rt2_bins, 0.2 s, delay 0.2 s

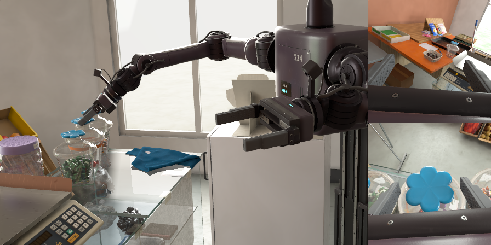R 623 -578 179, 75 -26 -61, -32 -95 1, 96. L 514 447 376, 100 -2 -7, -2 -99 13, 110. Base. Camera 884 1260 638, -31 -91 -26, -94 34 -6

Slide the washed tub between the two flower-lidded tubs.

0 100 137 145 128 128 128 33 128 128 128 128 128 128 0 128 128 128
